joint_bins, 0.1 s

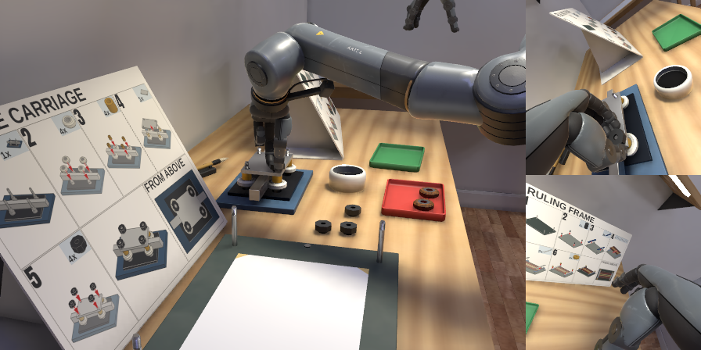R joints 38 53 -32 133 40 -98 62, 529 -144 293, 0 0 -100, 100 0 0, 96, tips 17 -13 122, 29 106 123, 6 107 125, -18 107 121. L joints 6 48 3 94 72 -73 -43, 535 418 80, -1 1 -100, -72 70 1, 23, tips 19 -27 123, 25 -68 125, 6 -65 124, -14 -43 56. Torso joints 702. Camera -95 1139 395, 64 -69 -34, -74 -68 0

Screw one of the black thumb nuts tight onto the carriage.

128 128 128 128 128 128 128 255 128 128 128 128 128 128 128 128 128 128 128 128 141 131 122 111 143 113 94 83 128 130 128 128 127 128 128 126 128 128 128 130 128
